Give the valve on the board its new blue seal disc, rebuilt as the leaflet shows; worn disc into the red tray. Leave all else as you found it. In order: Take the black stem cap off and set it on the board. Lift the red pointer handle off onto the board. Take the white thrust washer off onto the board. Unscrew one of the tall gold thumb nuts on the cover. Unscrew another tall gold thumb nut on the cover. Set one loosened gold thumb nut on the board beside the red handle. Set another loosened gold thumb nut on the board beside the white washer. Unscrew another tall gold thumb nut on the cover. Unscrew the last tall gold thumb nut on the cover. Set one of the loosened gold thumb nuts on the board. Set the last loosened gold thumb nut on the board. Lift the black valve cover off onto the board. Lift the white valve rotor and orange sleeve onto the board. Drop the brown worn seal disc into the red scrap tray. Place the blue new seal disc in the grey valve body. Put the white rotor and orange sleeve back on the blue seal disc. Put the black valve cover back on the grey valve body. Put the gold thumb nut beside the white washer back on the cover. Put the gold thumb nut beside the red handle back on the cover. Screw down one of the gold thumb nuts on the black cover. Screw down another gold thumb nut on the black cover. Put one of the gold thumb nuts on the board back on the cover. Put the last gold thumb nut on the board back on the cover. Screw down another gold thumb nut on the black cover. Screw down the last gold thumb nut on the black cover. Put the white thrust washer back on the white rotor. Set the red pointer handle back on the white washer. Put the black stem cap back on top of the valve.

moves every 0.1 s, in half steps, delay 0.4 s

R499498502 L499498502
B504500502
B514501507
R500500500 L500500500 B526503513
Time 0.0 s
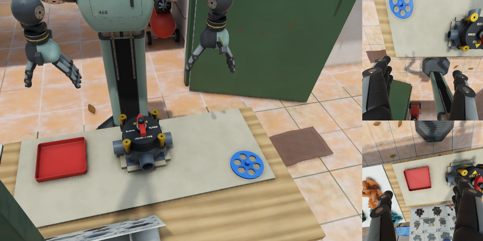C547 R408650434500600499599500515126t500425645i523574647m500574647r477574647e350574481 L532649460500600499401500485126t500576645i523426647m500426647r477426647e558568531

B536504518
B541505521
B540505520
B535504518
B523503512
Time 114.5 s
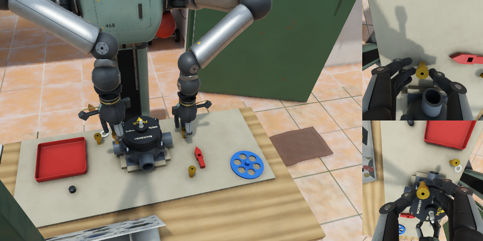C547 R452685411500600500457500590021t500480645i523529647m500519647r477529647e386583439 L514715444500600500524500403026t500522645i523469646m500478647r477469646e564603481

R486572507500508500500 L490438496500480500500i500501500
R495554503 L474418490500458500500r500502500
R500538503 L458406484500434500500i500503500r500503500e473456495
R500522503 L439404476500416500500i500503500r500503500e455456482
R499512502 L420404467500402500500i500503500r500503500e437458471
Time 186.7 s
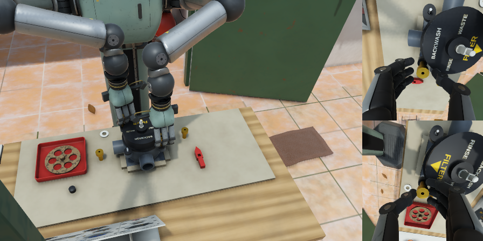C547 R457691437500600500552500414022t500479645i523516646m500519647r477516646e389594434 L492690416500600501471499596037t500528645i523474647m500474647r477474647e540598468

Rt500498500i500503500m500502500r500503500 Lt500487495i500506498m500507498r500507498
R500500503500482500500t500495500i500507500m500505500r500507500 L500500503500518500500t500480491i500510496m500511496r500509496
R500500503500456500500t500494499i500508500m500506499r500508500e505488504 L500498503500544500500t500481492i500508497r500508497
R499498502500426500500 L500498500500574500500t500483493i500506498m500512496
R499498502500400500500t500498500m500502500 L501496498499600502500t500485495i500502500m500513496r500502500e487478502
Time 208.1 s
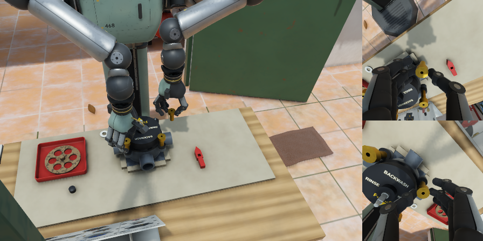C547 R464690408499600500460499408021t500481645i523529647m500520647r477529647e406579442 L497685445500600499598499480021t500519645i523471646m500480647r477471647e554587481

R502502501500620500500t500499500m500497500 L485502502500480500500
R502502501500620500500m500496500
R503502503499622502500m500494499
R502500501499620502500t500501499m500492498
R502500501500622500500t500503499m500490497e496528489
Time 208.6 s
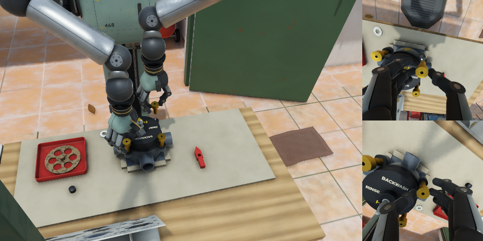C547 R464691409500600500425500434021t500481645i523529647m500520647r477529647e403585438 L485681445501600500593499536021t500519645i523471646m500480647r477471647e546583477

R502500501500620500500t500504499m500488496
R502498501500622500500
R502498501499622502500e500516494
R500500500499622502500t500502500m500497499e504506498
R500498500497622500500t500503500m500496499e503502500
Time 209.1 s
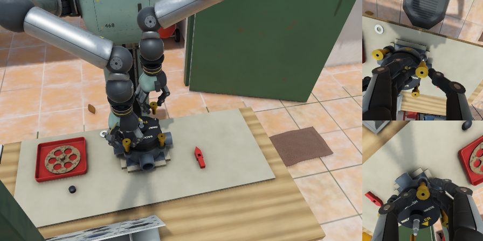C547 R464692408500600500412500547023t500479645i523529647m500520647r477529647e399594434 L484681445501600500592499538021t500519645i523471646m500480647r477471647e545583477

R500498500497622500500t500504500m500495499e501506498
R499500502500620500500t500505499m500492498e503508497
R499500502500620500500t500506498m500490497e506500500
R499500502499618502500m500488496e506502500
R499500502499622502500e506502500
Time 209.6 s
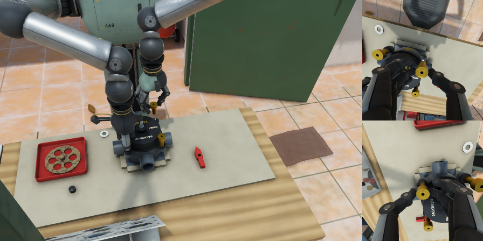C547 R464692408500600500505500600023t500479645i523529647m500520647r477530647e398597433 L484681445501600500592499538021t500519645i523471646m500480647r477471647e546583477

R499500502500620500500e501504498
R497498503500618500500e503500500
R497498503499620502500t500501499i500501500m500497500e503504500 L499498502
R499498504499620502500t500502499i500502500m500496500e504498501
R499498504499618502500t500502498i500503500m500494499e501504498
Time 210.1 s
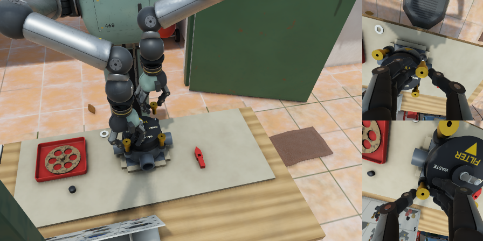C547 R464692408500600500592500539022t500480645i523529647m500520647r477530647e398597433 L485681445501600500592499538021t500519645i523471646m500480647r477471647e546583477

R499496504499620502500t500504498m500491498e506500500
R499496504500616500500t500505498i500501500m500489496e503502500
R499494504500594500500t500506498i500499500m500488495
R499494504500566500500
R499496504500536500500
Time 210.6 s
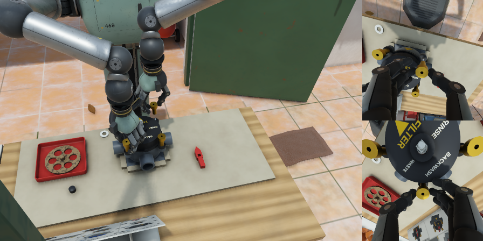C547 R464692408500600500575500434023t500479645i523530647m500520648r477530647e398597433 L485681445501600500592499538021t500519645i523471646m500480647r477471647e545583477

hold
R499494504499502502500
hold
hold
Rt500501500m500498500 L502504504499500504500
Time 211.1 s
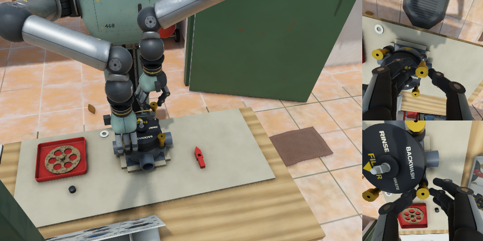C547 R464692408500600501521501402022t500480645i523530647m500520647r477530647e397599432 L484681444501600500592499538021t500519645i523471646m500480647r477471647e545583477

Rt500501500m500499500e505490504 L505510504498498509500
R500496503t500499500m500500499 L506518505498498509500
Ri500501500m500500499r500501500 L505524504498496506500
Rt500499500i500502500r500502500 L502524501500474503500
Rt500498500m500501500 L499518502503446503500e502520491
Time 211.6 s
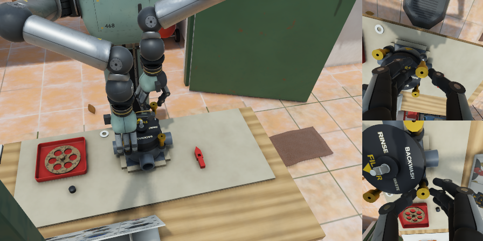C547 R464691408499600500520500402024t500480645i523530647m500521648r477530647e398598432 L485682445499600500592501538021t500519645i523471646m500480647r477471647e548585478

Rt500497500i500504500m500503500r500504500 L497512503504418501500e502518491
R497498503500494500500t500492500i500506500m500507500r500506500 L498508506504400501500e502522491
R499498504500472500500t500491500i500504500m500508500r500504500e506486505 L498506506504396501500e504524493
R500498503500446500500i500502500r500501500 L499508504504406501500
R499498502501416498500i500499500m500503499r500499500e511478509 L499508502503446500500
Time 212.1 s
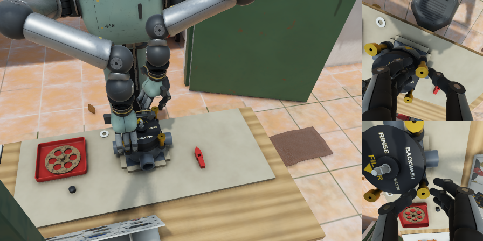C547 R464691408499600500520500402027t500478645i523531647m500522647r477531647e398597433 L486688445495600499577505563021t500519645i523471646m500480647r477471647e551590477

R499500502501392498500i500498500r500498500 L499510502501492498500
R499498502500384497500i500497500r500497500 L499506502498548496500
R497498503500382500500i500497500r500497500 L499504502498590493500e477482493
R496498502500382500500i500497500r500497500 L499504502500610494500t500501500m500503499
R499498502501380498500i500497500r500497500 L500502500500616494500m500504499
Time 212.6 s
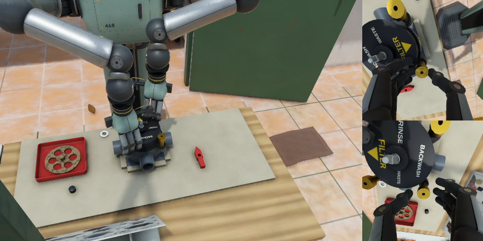C547 R464691408499600500565501424043t500469645i523535647m500530647r477535647e399592435 L485690445495600499516502599021t500519645i523471646m500480647r477471647e552595475

R500498500501380498500 L500502500501616496500m500506499e476478497
R500498500500382500500 L497502500500614497500m500508498
R499498502500382500500e522472517 L499500502498616499500t500498499m500510498
R497498503500382500500 L500500500500614500500t500496499m500511497
R499498502501380498500 L500500500500614500500e485480502
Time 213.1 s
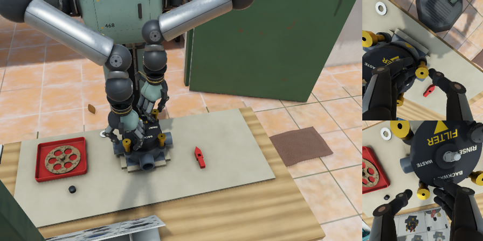C547 R464691409500600500597500524044t500469645i523531647m500530646r477531647e402585438 L485691445499600500586501552023t500521645i523471646m500480647r477471647e546589474

R499500502501382498500 L500500500500614500500
R500498500500384500500 L500500500500612500500
R502498501500386500500e512494508 L500500500500608500500e485480505
R502498501501386498500e501504498 L500500500500608500500
R499500502501388498500e501502498 L498498499500608500500t500497500m500501500
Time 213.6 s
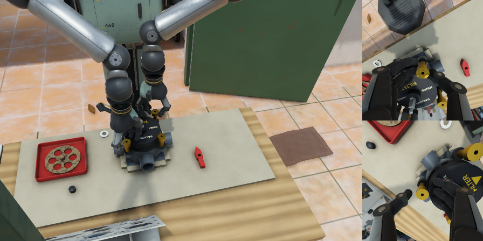C547 R464691408500600500521500598044t500469645i523531647m500530646r477530647e407578443 L485691445500600500586500449022t500522645i523471646m500481647r477471647e543584475

R499500502501388498500e506502500 L498498499499606502500t500496499m500502499
R500498503500386500500e504504498 L497500500499610502500t500495499
R499498502500386500500e501504498 L500500503500610500500t500494498m500507497
R499498502501386498500e504502498 L500500503500610500500t500494498m500510496
R500498500501386498500e504504498 L500500503499608502500m500513496
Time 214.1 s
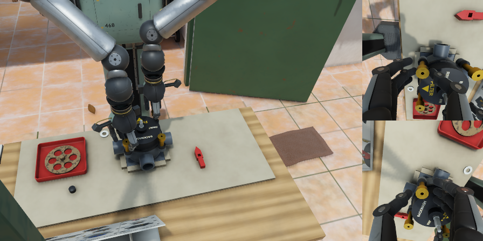C547 R464691408500600500425500566044t500469645i523531647m500530646r477530647e408577444 L485691444500600500502500400024t500521645i523471646m500480648r477471647e539578477

R502498501500386500500e501506496 L500498503499610502500
R500500503500386500500e504504498 L500498503500610500500e494498500
R499498502501386498500e504502501 L500498503500610500500
R499498502501394498500e503502500 L500498503500610500500e496498502
R499498502501416498500e503504497 L499496502500610500500e504506495
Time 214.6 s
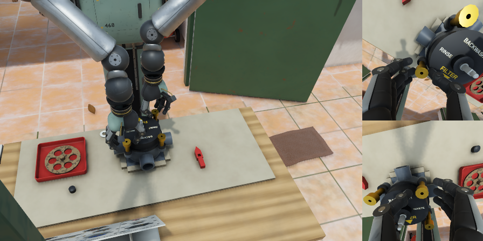C547 R464691408500600500406500466044t500469645i523531647m500530646r477530647e408577444 L484691445499600500416499445022t500519645i523471646m500479647r477471647e535573479

R499498502500442500500 L499496502500612500500
R499500502500474500500 L500496500500612503500
R500498503 L500494503500602503500
L499494502500584500500
R499498502500500500500 L499494502500554500500
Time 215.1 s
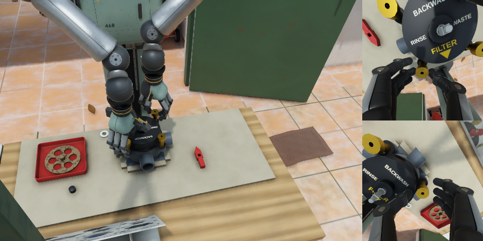C547 R464691408500600501470500404044t500469645i523531647m500530646r477530647e409576444 L485691445500600501411500545022t500520645i523471646m500480647r477471647e534572479

R497498503 L499494502500524500500
hold
hold
hold
Rt500503500i500497500m500497500r500496500 Lt500499500m500501500
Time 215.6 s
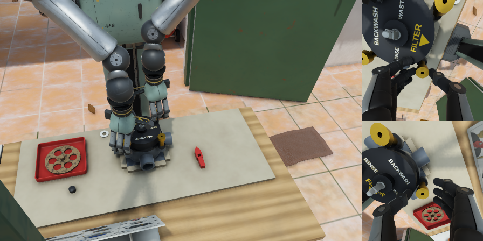C547 R464691408500600501477500403044t500469645i523531647m500530646r477530647e409576444 L485691445500600501464499593023t500521645i523471646m500480647r477471647e532569481

Rt500507500i500493500m500494500r500493500 Lt500499500m500501500
R499496502t500510500i500490500m500491500r500490500 Lt500501500i500499500m500499500
Rt500507500i500490500m500489500r500495500 Lr500499500
Rt500505500i500495500m500496500r500494500 Lt500501499i500498500m500500499r500498500
Rt500505500i500496500m500496500r500496500 Lt500501499i500498500m500499499r500497500
Rt500506498i500497499r500496499 Lt500505500i500495500m500496500r500495500
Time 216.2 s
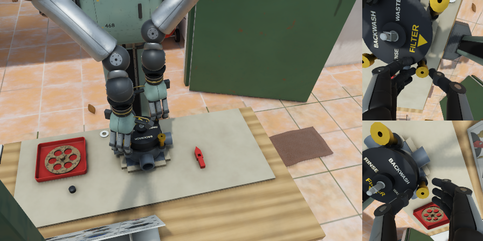C547 R464691408500600501477500403037t500472645i523526647m500527646r477526647e409576444 L485690445500600501464499593024t500521646i523471646m500479647r477471647e532569481

R499498504500506500500t500516494i500492497m500493498r500492497 L499500504500496500500t500510500i500494500m500491500r500494500
R500498503498528499500t500524489i500489496m500488496r500489496e488518487 L500500503500472500500t500509500r500496500e500504497
R500498500498554499500t500519492i500492497m500489496r500492497e476536473 L499498502500444500500i500498500m500495500r500499500
R498498499499584502500t500516494i500495499m500486496r500495499e469550465 L499498502498414499500i500501500r500501500
R497496497499608502500t500511496i500500501m500489497r500500501 L499500502498392499500i500502500r500502500
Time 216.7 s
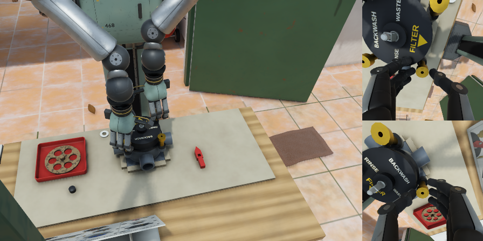C547 R464691408500600501475501403022t500480644i523517646m500520647r477517646e409576444 L485690445500600501463499593033t500526645i523466646m500475647r477466647e532569481

R497498497499618502500t500508497i500502501m500490497r500502501 L499500502500384500500i500503500r500503500
R496498499499620502500t500506498i500504502m500492498r500504502 L499500502500382500500i500503500r500503500
R496496499499618502500t500504499i500504502m500493499r500505502 L499500502500382500500i500503500r500503500e516522490
R497498500500622500500t500502500i500504502m500494499 L499500502500380500500i500503500r500503500
R496498502498620499500i500504501m500495499r500503501e489526488 L499498502498382499500i500503500
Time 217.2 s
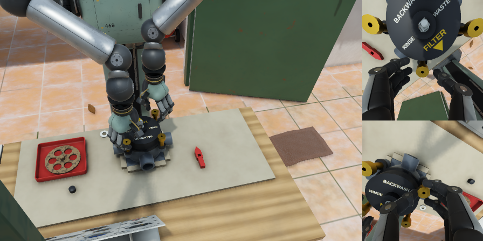C547 R464691409500600500413500451021t500483644i523510644m500521647r477510644e402586437 L485690445499600500407499536044t500532645i523465647m500470647r477466647e536573480

R497498503499616502500t500501500m500496499r500503501 L497498503500384497500
R497498503499616502500t500501499i500503500m500497499e499522492 L497498503501384498500
R499500502499618502500r500502500 L499500502500382500500
R499498502500618500500m500498499e501514496 L497500500498382499500e509520492
R500498503500620500500t500503499m500497499e501506498 L499500502498380499500
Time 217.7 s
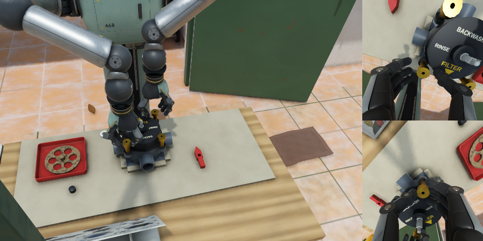C547 R464691408500600500417500555022t500480645i523515646m500520647r477515646e399593434 L485690445500600500425500433044t500532645i523469647m500470647r477469647e541579477

R499498504499618502500t500506498i500498499m500495498r500499499e504506498 L499498502500382500500
R499498504499620502500t500509497i500496499m500493498r500497499e506500500 L499498502500380500500
R500498503500618500500t500511496i500496499m500493498r500496499e506502500 L499498502500382500500
R500498503500618500500t500511496m500493498e504500501 L500500503500382500500
R499498504500618500500e506502500 L499498502498380499500
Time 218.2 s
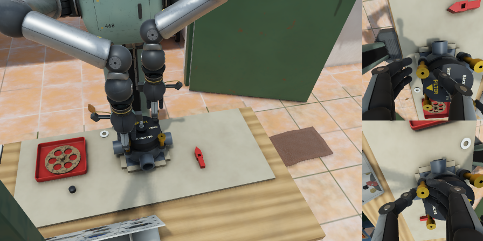C547 R464691408500600500502500600023t500479645i523517646m500520647r477517646e398596433 L485691445500600499516499401044t500532645i523470647m500470647r477470647e544584476

R500498506499618502500t500509497e507498501 L500498503500382497500
R502498504499620502500t500507498r500501500e504504498 L500498503500382500500
R502498504500620500500i500501500m500493498e506502500 L500500503500380500500e505518494
R502498504500620500500t500506498m500494498e504500501 L500500503500380500500e496498499
R502496504499618502500t500506498e507500501 L497500503500382500500
